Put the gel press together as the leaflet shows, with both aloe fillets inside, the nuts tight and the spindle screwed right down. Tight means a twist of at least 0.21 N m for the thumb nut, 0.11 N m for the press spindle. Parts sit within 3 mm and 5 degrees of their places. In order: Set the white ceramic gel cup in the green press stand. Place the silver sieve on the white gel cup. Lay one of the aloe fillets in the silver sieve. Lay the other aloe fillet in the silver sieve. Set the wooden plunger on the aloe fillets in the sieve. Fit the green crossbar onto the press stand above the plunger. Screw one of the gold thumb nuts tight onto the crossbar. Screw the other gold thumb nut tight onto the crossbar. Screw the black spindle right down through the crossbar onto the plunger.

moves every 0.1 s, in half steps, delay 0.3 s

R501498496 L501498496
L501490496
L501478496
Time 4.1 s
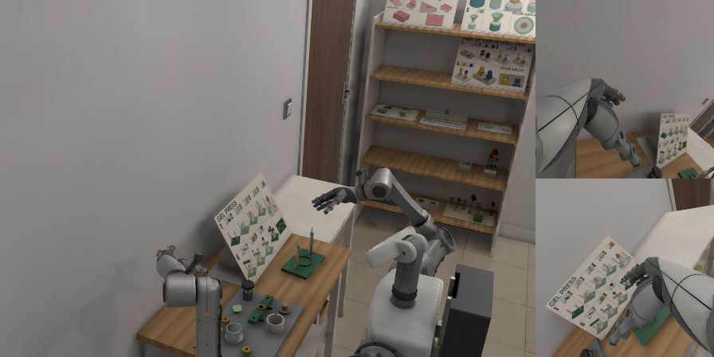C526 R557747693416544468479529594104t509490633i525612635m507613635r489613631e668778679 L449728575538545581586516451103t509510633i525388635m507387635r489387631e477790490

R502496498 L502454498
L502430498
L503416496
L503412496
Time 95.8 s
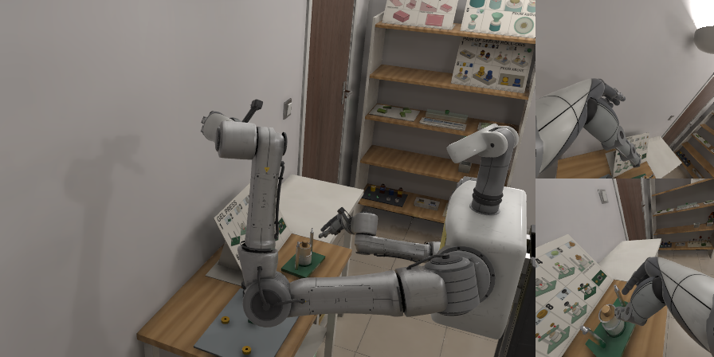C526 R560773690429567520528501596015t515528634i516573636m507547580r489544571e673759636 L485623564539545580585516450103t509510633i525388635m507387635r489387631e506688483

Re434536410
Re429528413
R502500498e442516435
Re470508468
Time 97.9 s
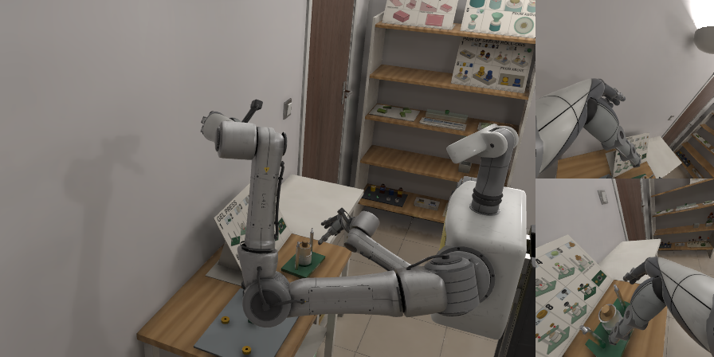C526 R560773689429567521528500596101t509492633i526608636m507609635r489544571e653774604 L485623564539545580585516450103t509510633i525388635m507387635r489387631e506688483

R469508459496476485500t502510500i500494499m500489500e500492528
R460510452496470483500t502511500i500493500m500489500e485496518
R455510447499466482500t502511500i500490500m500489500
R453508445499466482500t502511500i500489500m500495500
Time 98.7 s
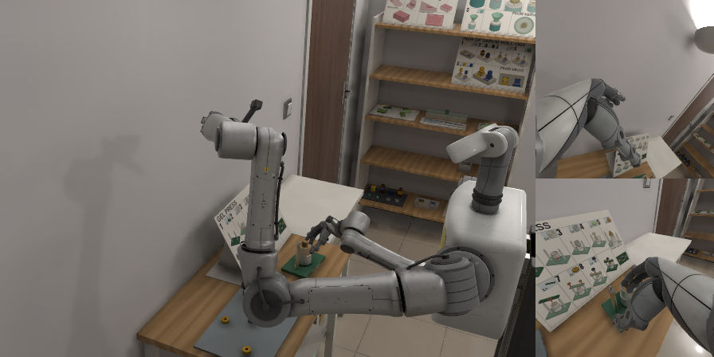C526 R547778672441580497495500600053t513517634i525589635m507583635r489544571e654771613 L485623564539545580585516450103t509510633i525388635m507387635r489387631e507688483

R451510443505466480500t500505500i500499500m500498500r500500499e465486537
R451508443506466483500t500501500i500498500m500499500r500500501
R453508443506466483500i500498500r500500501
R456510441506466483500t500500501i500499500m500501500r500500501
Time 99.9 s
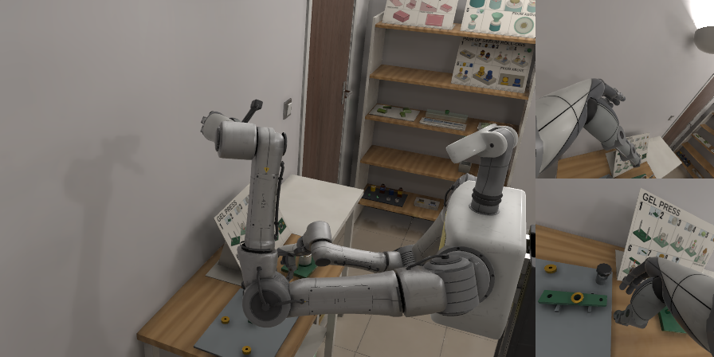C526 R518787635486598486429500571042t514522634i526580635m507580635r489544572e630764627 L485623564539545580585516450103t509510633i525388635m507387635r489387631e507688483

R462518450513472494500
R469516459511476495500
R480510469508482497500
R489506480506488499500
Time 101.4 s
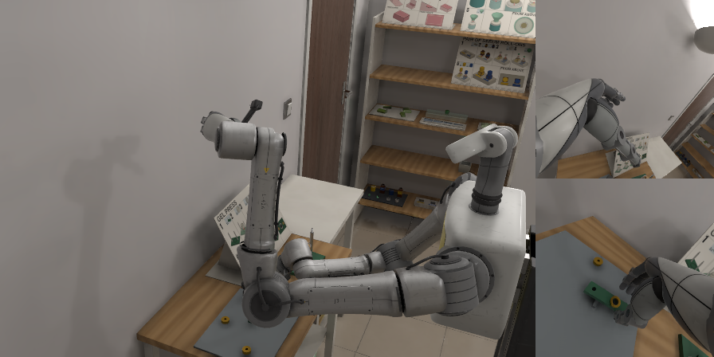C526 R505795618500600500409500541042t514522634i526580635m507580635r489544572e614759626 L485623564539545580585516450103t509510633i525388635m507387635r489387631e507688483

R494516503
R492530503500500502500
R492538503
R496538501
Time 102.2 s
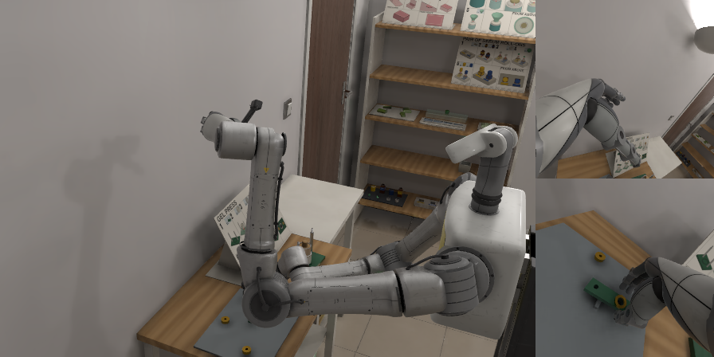C526 R503804619500600500409500541042t514522634i526580635m507580635r489544572e614759624 L485623564539545580585516450103t509510633i525388635m507387635r489387631e507688483

Rt500502500i500498500m500499500r500500499e495496507
Rt500507498i499497499m500498499r500500497
Rt501513496i499495498m500496497
Rt501516496i499493498m500494498r500500497
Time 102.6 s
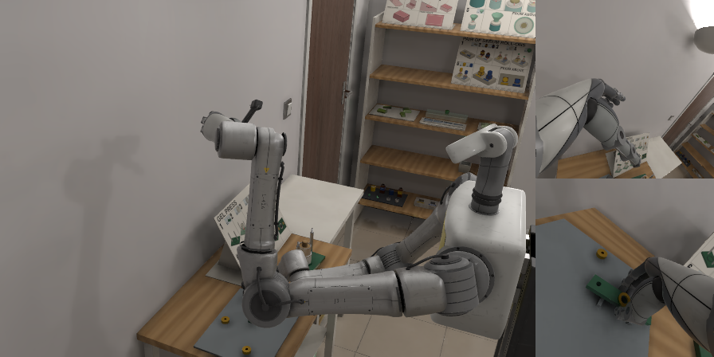C526 R503807619500600500409500541026t515529634i526571636m507571635r489544572e614760623 L485623564539545580585516450103t509510633i525388635m507387635r489387631e506688483

Rt501515496i499492498m500493498r500500497
R502494500t501514496r500500497
R502488500t501514496i499491498r500500497
R502476500t501514496m499493498r500500497
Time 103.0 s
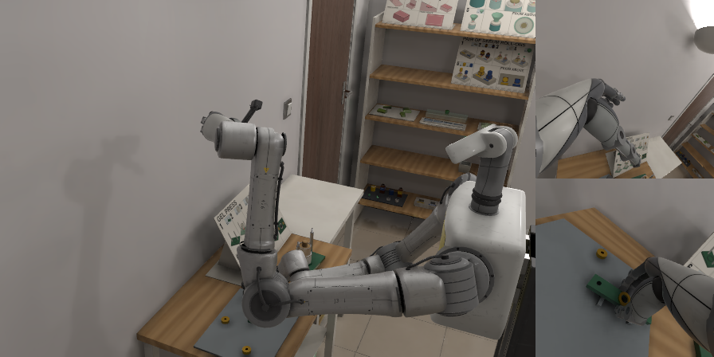C526 R503807619500600500409500541024t515531633i525571635m507571634r489544568e614760624 L485623564539545580585516450103t509510633i525388635m507387635r489387631e506688483

R502462498t501514496r500501497
R502456498t501515496i499492498r500501497
R504458501t501515496r500501497
R502474500t501515496r500501498
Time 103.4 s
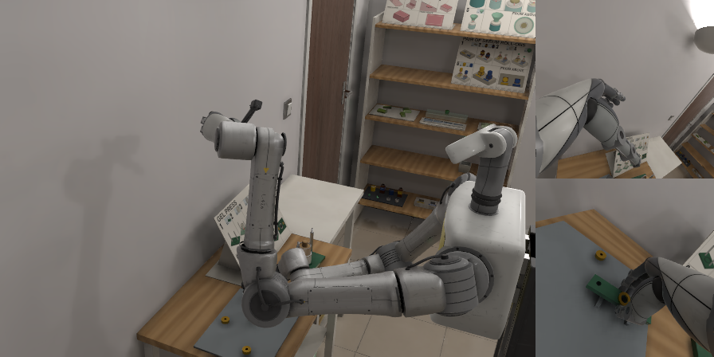C526 R503804619500600500409500541023t515531633i525571635m507571635r489544564e614760624 L485623564539545580585515450103t509510633i525388635m507387635r489387631e506688483

R502488500t501515496
Rt501514496r500502499
Rt500514496
R504496501t500514496
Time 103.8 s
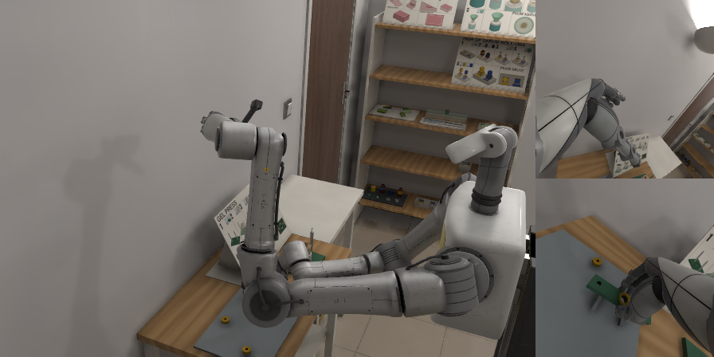C526 R503798619499600500409500541023t515531634i525571635m506571635r489545561e613759625 L485623564539545580585516450103t509510633i525388635m507387635r489387631e506688483

R507488507t500515496
R512478516t500515496
R518464529500502500500t500514496
R524450542t500514496
R533434555500502500500t500514496
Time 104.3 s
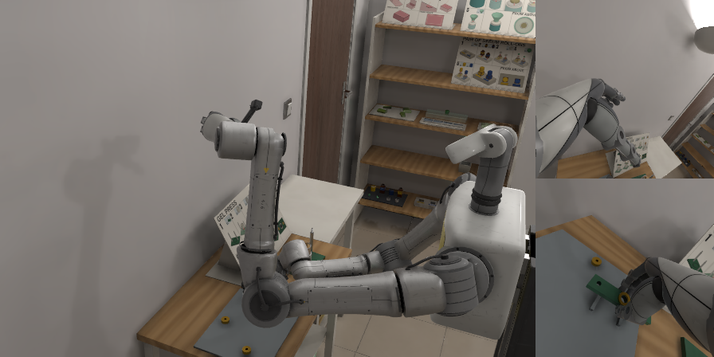C526 R504797620500600500409500541023t515531634i525571635m506571635r489547560e614759626 L485623564539545580585516450103t509510633i525388635m507387635r489387631e506688483

R540424564500504500500t500514496
R542426573t500514496e521474555
R544434577500504498500t500514496e525472556
R547448583500504498500t500514496e531474553
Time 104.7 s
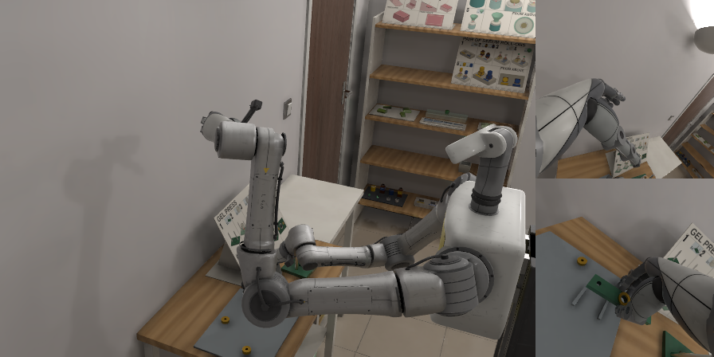C526 R509786630499600500410499543023t515531634i525571635m506571635r489547560e617757632 L485623564539545580585516450103t509510633i525388635m507387635r489387631e506688483

R550462588500504500500t500514496e540478548
R556478595500504500500t500514496e548480545
R557488597500504500500t500514496e553480542
R557492597500506498500t500514496e553478540
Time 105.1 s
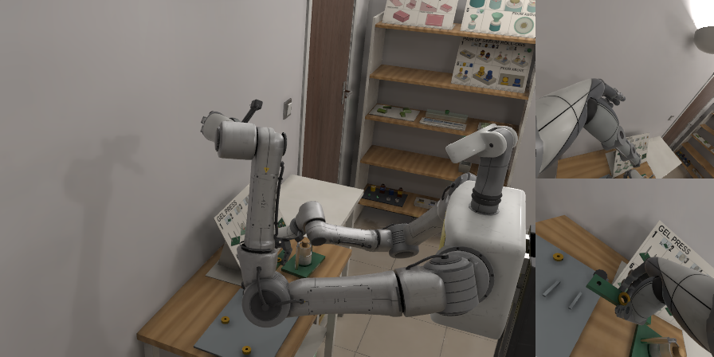C526 R518774647499600500411499545023t515531634i525571635m506571635r489547560e624752643 L485623564539545580585516450103t509510633i525388635m507387635r489387631e506688483

R557490597t500514496
R557488599502504500500t500514496
R555488597502504500500t500514496
R551490586500504500500t500514496
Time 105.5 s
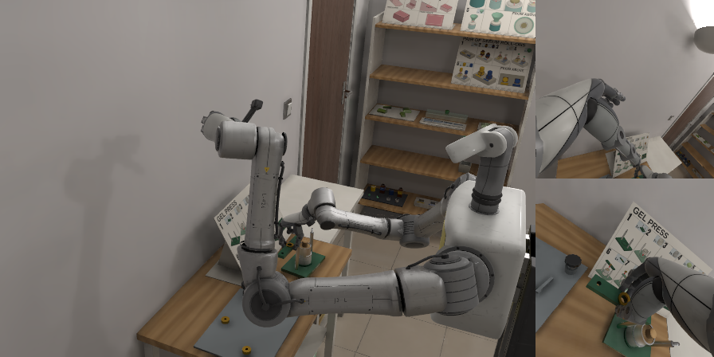C526 R529772667500600500412500548023t515531634i525571635m506571635r489547560e635748652 L485623565539545580585516450103t509510633i525388635m507387635r489387631e506688483

R546496575500504500500t499514496
R534502557502504500500t499514496m500493497
R523506538t499514496
R514510516t499514496
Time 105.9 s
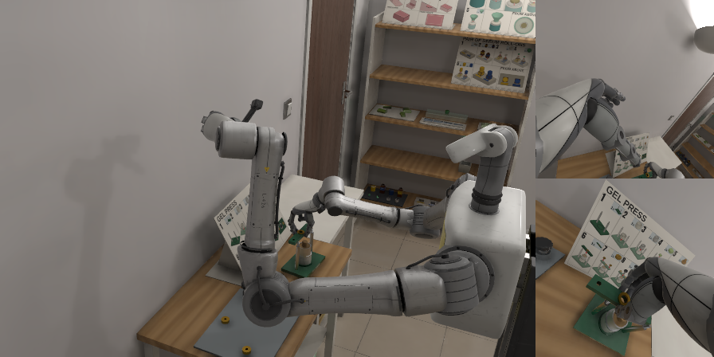C526 R540771687500600500414500550023t515531634i525571635m506571635r489547560e646743659 L485623565539545580585516450103t509510633i525388635m507387635r489387631e506688483

R506508503t499514496
R502504498t499514496
Rt499514496
Rt499514496
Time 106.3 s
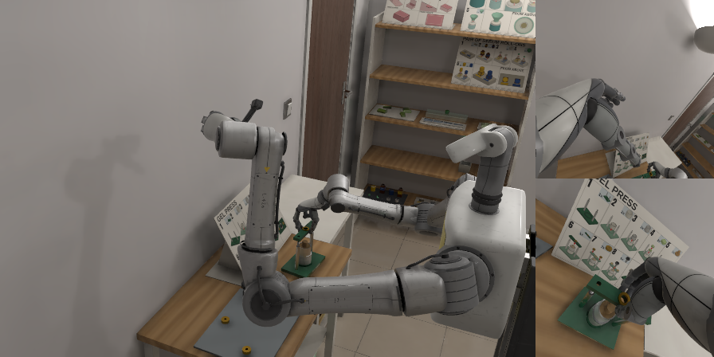C526 R544774694500600500414500551023t515531634i525571635m507571635r489547560e651741661 L485623565539545580585516450103t509510633i525388635m507387635r489387631e507688483

Rt499514496
Rt499514496
Rt499514496
R501494494t499514496
Rt499514496
R501494494t499514496
R501494496t499514496
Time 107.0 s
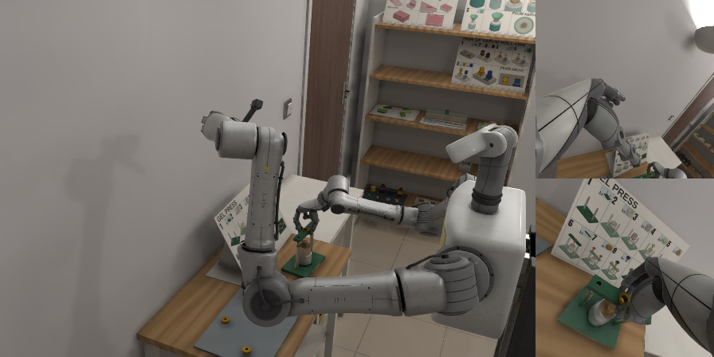C526 R544775694500600500414500552023t515531634i525571635m507571635r489547560e651742660 L485623565539545580585516450103t509510633i525388635m507387635r489387631e507688483

Rt499514496
Rt499514496
R502496498t499514496
R502498498t499514496
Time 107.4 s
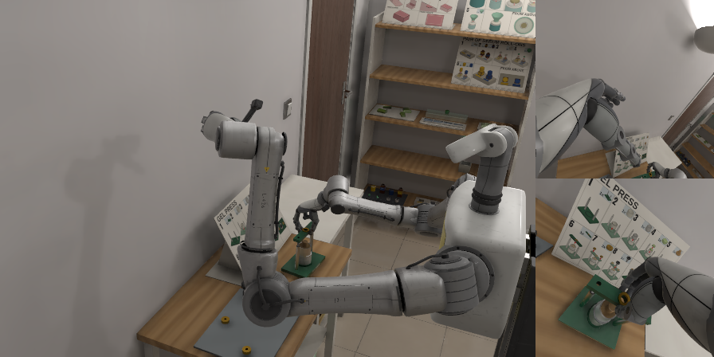C526 R544774694500600500414500552023t515531634i525571635m507571635r489547560e651742660 L485623565539545580585516450103t509510633i525388635m507387635r489387631e507688483

R502504498498502500500t499514496
R502508498t499514496
R502510498t499514496
R501512496t499514496
R501514496t499514496
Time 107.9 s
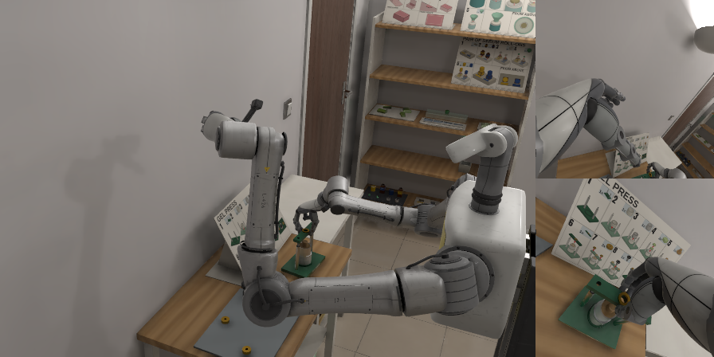C526 R544776694500600499415500552023t515531634i525571635m507571635r489547560e651742660 L485623565539545580585516450103t509510633i525388635m507387635r489387631e507688483

R503514496t499514496
R502512498t499514496
R500506498t498514496
R500502498t498514496
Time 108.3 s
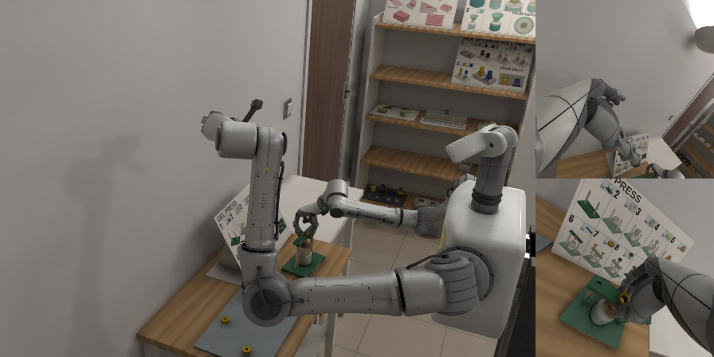C526 R544779694500600499415500552023t515531634i525571635m507571635r489547560e651743659 L485623565539545580585516450103t509510633i525388635m507387635r489387631e507688483

Rt498514496
R503496496t498514496m500494498
Rt498514496
Rt498514496
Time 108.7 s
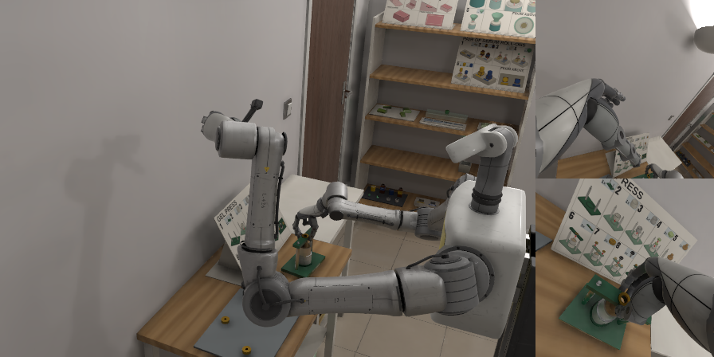C526 R544781694500600499415500552023t515531634i525570635m507571635r489547560e651744658 L485623565539545580585516450103t509510633i525388635m507387635r489387631e507688483

R502498498t499507498i500496499m500497499
Rt500499500i500499500m499500500
Ri500501500m500501500
hold
Rt500499500i500501500m500501500
Ri500501500m500501500
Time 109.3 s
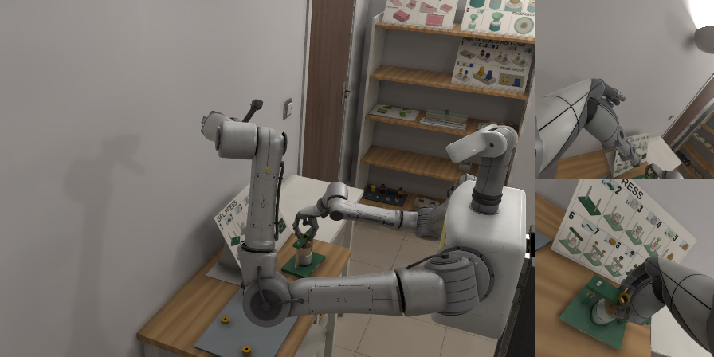C526 R544781694500600500415500552026t515529634i526571636m507572635r489547560e651744658 L485623565539545580585516450103t509510633i525388635m507387635r489387631e507688483

Rt499495500i500506500m500505500
Rm500505500r500498505
Ri500504500
Rr500499506
Rr500499506
Rr500499505
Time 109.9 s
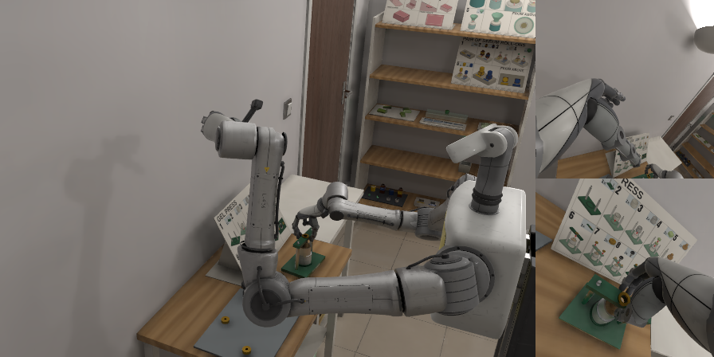C526 R544781694500600499415500552036t514525634i526577635m507577635r489546563e651744658 L485623565539545580585516450103t509510633i525388635m507387635r489387631e507688483

Rr500498504
Rr500499502
R501494496
R501486496
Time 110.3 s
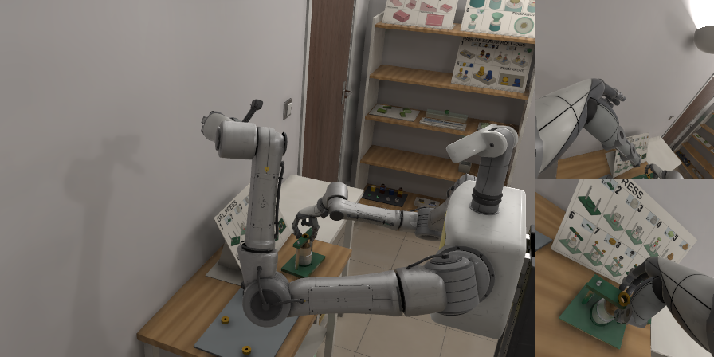C526 R544781694500600499415500552037t514524634i526577635m507578635r489544570e651744658 L485623565539545580585516450103t509510633i525388635m507387635r489387631e507688483

R499478494500498502500
R496470487500496502500
R490466472500492500500t500499500i500501500m500501500
R482466453500486500500
R473474432500478500500
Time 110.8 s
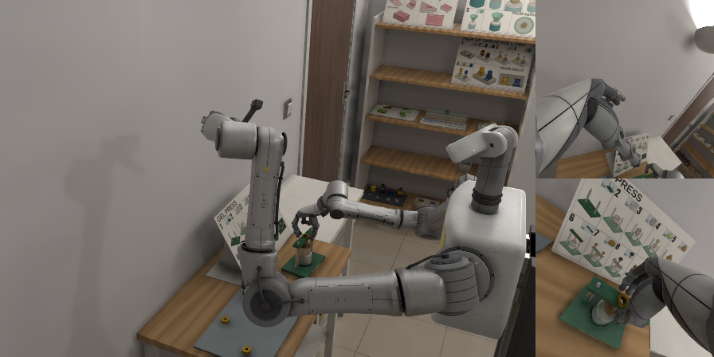C526 R544779694500600499414500552037t514524634i526577635m507578635r489543571e651744659 L485623565539545580585516450103t509510633i525388635m507387635r489387631e507688483

R466482412500472500500
R459490401500470500500
R458496397500468500500
R458496395500466500500
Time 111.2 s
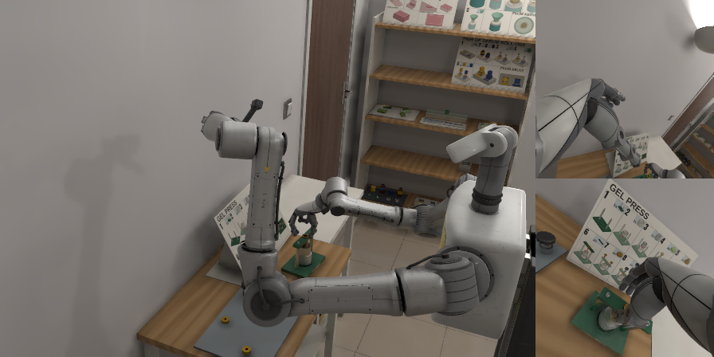C526 R540773685499600500410500543039t514523634i526578636m507578635r489543571e649743660 L485623565539545580585516450103t509510633i525388635m507387635r489387631e507688483

R458496395498466500500
R456496395498466500500
R458498395498466500500
R458498395500468502500
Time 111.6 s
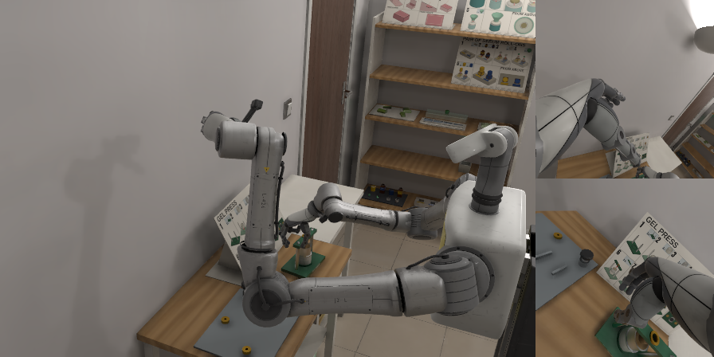C526 R532772664500600500402500521039t514523634i526578636m507578635r489543571e642744658 L485623565539545580585516450103t509510633i525388635m507387635r489387631e506688483

R458496397498468502500
R458496395498466500500
R458498397500466500500
R458502397500466502500
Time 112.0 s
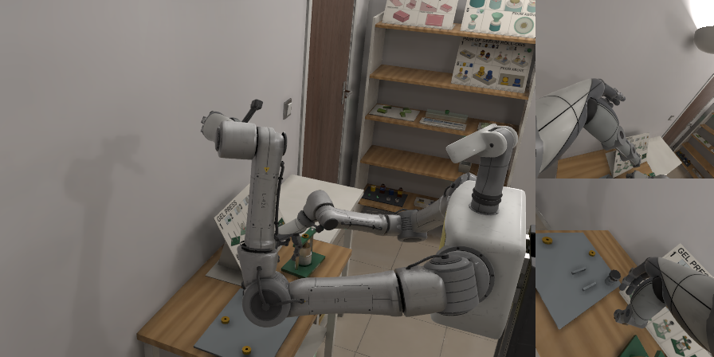C526 R522772642500600500400500497039t514523634i526578636m507578635r489543571e632745655 L485623564539545580585516450103t509510633i525388635m507387635r489387631e506688483

R459510399498468502500
R461520402498468500500
R463530406500466500500
R464542408500466502500
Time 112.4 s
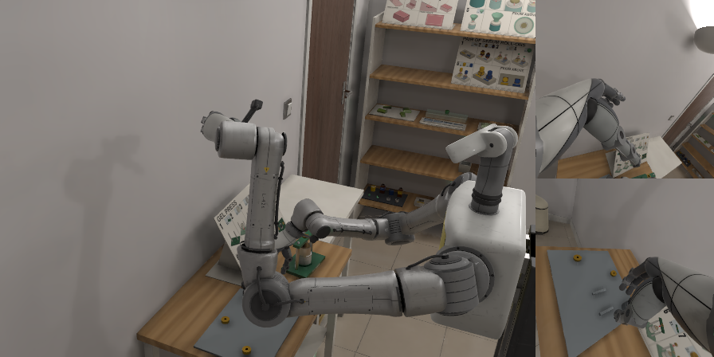C526 R513772620500600500404500472039t514523634i526578636m507578635r489543571e619745650 L485623564539545580585516450103t509510633i525388635m507387635r489387631e507688483

R464552410498468502500
R465556414498468502500
R467556417500468502500
R471552421500470502500
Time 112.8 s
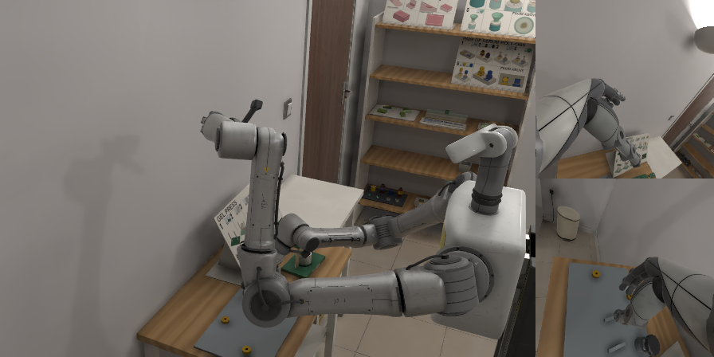C526 R505779600501600500414501450039t514523634i526578636m507579635r489543571e607745642 L485623564539545580585516450103t509510633i525388635m507387635r489387631e506688483

R475544432500474502500
R481534451500482502500
R488522468500488502500
R494510483500492502500
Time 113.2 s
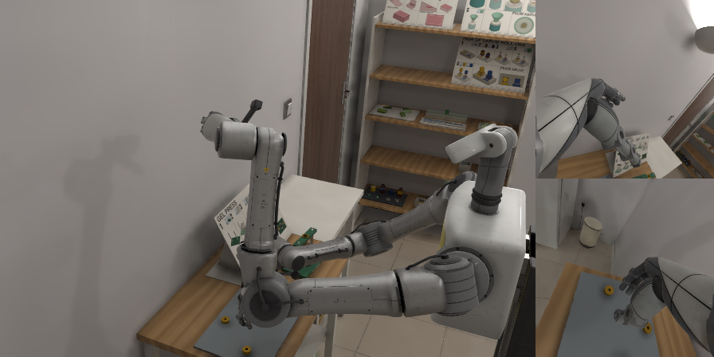C526 R497791582501600500428501431039t514523634i526578636m507579635r489543571e596744632 L485623564539545580585516450103t509510633i525388635m507387635r489387631e506688483

hold
hold
hold
hold
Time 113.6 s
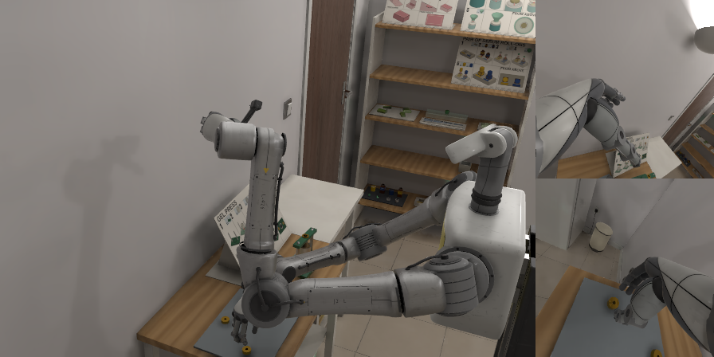C526 R494797574500600500435500424039t514523634i526578636m507579635r489543571e590743626 L485623564539545580585516450103t509510633i525388635m507387635r489387631e506688483

hold
R504500503
R505500505
hold
hold
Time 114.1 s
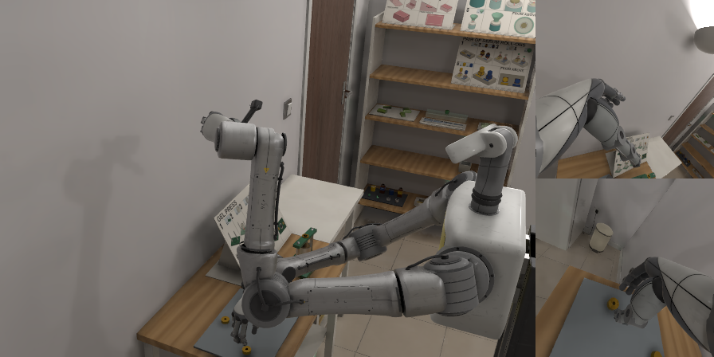C526 R494797574500600500436500424039t514523634i526578636m507579635r489543571e590743626 L485623564539545580585516450103t509510633i525388635m507387635r489387631e507688483

hold
R499506496
R497516494
R495530491
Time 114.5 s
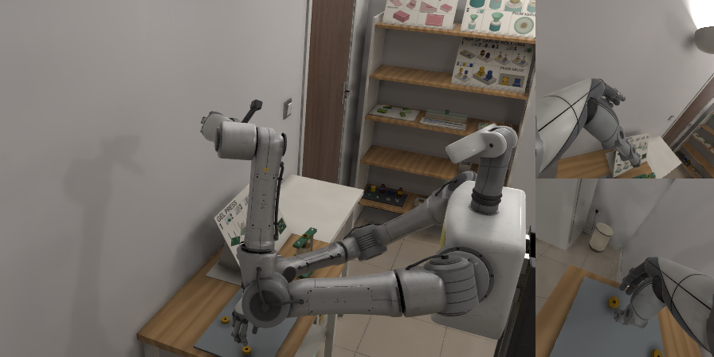C526 R494797575500600500436500424039t514523634i526578636m507579635r489543571e591743626 L485623564539545580585516450103t509510633i525388635m507387635r489387631e507688483

R495540491500502500500
R497538494
R500532498t500501500i500498500m500499500
R502522498t501505500i500495500m500495500
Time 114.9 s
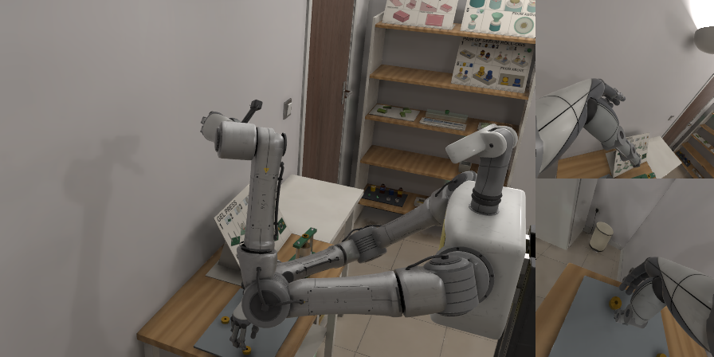C526 R493802573500600500435500424039t514523634i526578636m507579635r489543571e590744624 L485623564539545580585516450103t509510633i525388635m507387635r489387631e506688483

R502512500t501508500i500495500m500492500
R502502500t501504500i500495500m500495500
Rt500503500i500495500m500495500
Rt500502499i500498499m500499499
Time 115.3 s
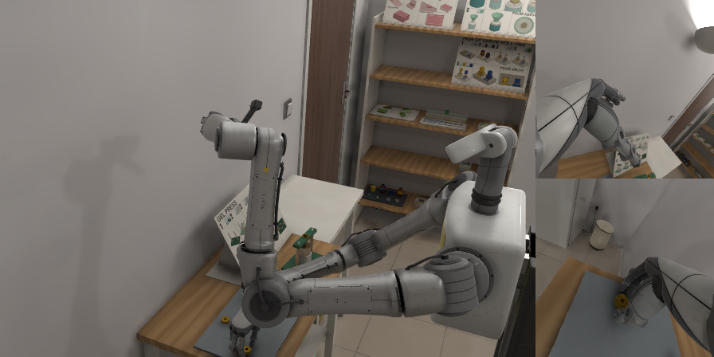C526 R492808572500600500435500424034t515526634i526575636m507576635r489543571e589745620 L485623564539545580585516450103t509510633i525388635m507387635r489387631e506688483

Rt501517495i499492497m500492497r500500498
Rt503531489i498485495m499486494r500500497
Rt505540482i497480493m499480491r500500497
R504494501t504537483i497480493r500500497
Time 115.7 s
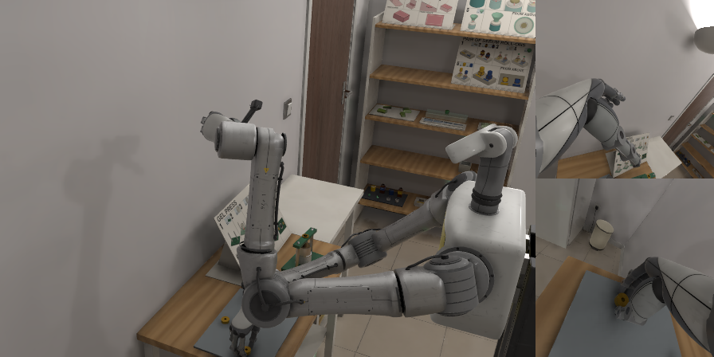C526 R492809572500600500435500424024t515530634i526570635m507570635r489543571e589745620 L485623564539545580585516450103t509510633i525388635m507387635r489387631e506688483

R504488501t504537483i497479493r500500497
R502476502t503534485i497481493m499482492r500500497
R502466500t503530488i497484495m499485494r500500497
R502460500t502524491i497488496m499488496r500501497
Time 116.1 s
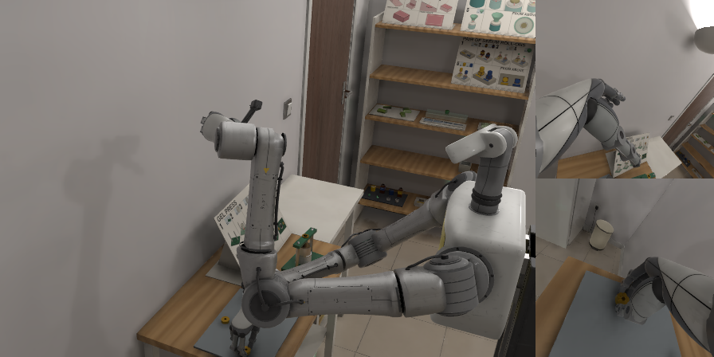C526 R492808572500600500435500424019t516534633i526569635m507569634r489543567e589745620 L485623564539545580585516450103t509510633i525388635m507387635r489387631e507688483

R504464501t501520493i498490497m500491497r500501497
R502476500t500516495i499492497m500492497
Rt500513496i499493498m501493497r500501498
R502496500t500511497m500493498
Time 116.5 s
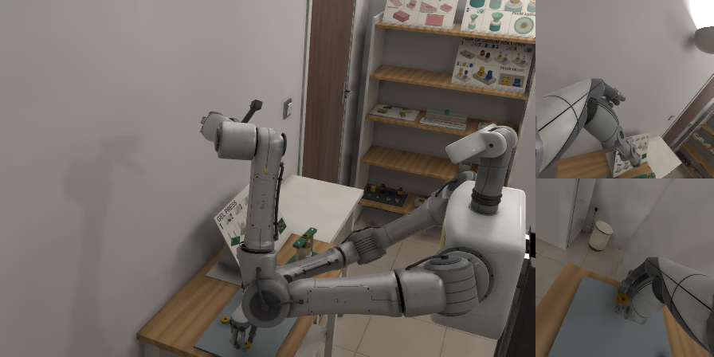C526 R492802572500600500435500424019t516534633i526569635m506569635r489544563e589744622 L485623564539545580585516450103t509510633i525388635m507387635r489387631e507688483

Rt500512497r500501499
R504496503t500516495i498491498m500492497r499502499
R511496510498498500500t500518494m500492496
R520494519t501519494i499490497m500491496
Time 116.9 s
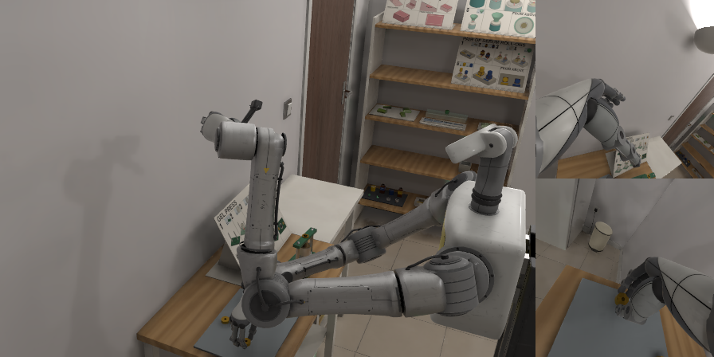C526 R492800572500600500435500424021t516532634i526569635m507569635r489545561e589744623 L485623564539545580585516450103t509510633i525388635m507387635r489387631e506688483

R532488535500496500500t500518495
R543484550500494500500t500518495
R557480569500490500500t500518495i498491497
R568480578500490500500t500518495
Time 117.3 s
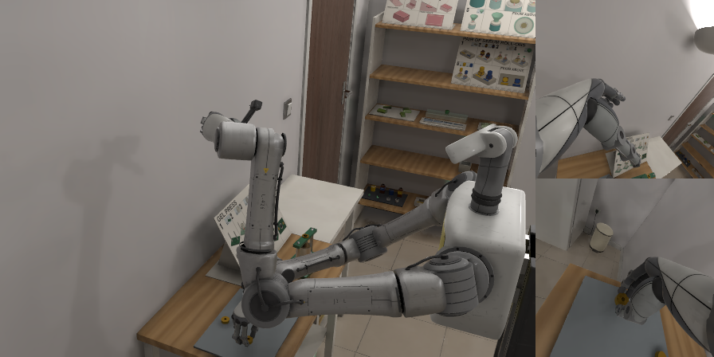C526 R494799575500600499436500423020t516532634i526569635m507569635r488547560e590744625 L485623564539545580585516450103t509510633i525388635m507387635r489387631e506688483

R573476585500490498500t500517495i498492498m500492498
R575476587498488498500t500516495i498493498m500493498
R570476589498488498500t500515496i499493498
R566478590500490498500t500513496i499493498
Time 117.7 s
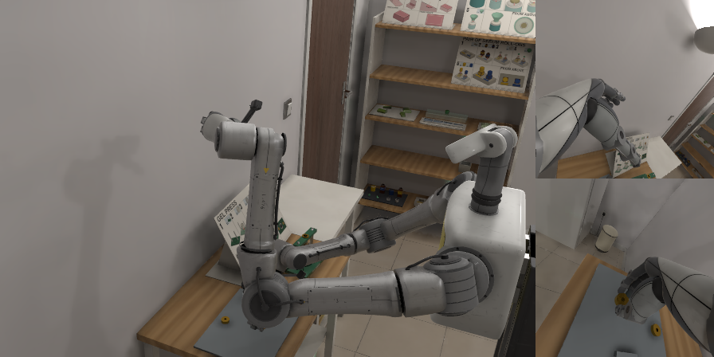C526 R506795589499600500441500420020t516532634i526568635m507568635r488547560e600744638 L485623564539545580585516450103t509510633i525388635m507387635r489387631e506688483

R562476591500490498500t500512497m499494498
R557476595500488498500t499511497i499494499
R553476598498488498500t499511497i499495499
R549476600498488498500t499510497m500495498
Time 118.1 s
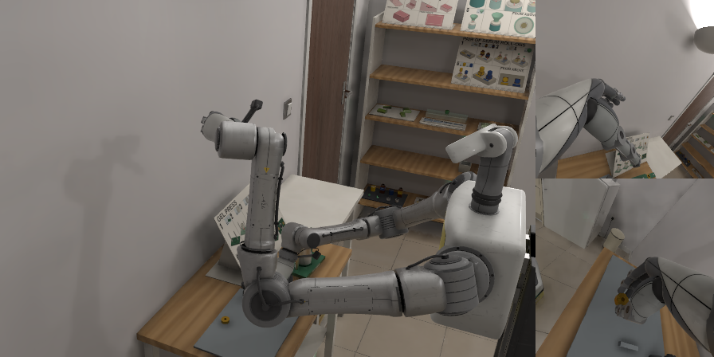C526 R520791608499600500447500415020t516532634i526569635m507569635r488547560e614740652 L485623564539545580585516450103t509510633i525388635m507387635r489387631e507688483

R546474601500490498500t499509497
R546474603500490500500t499508498i499496498m500496498
R546474601500488500500t499509498
R546476601500488498500t499512497i499495498m500495498
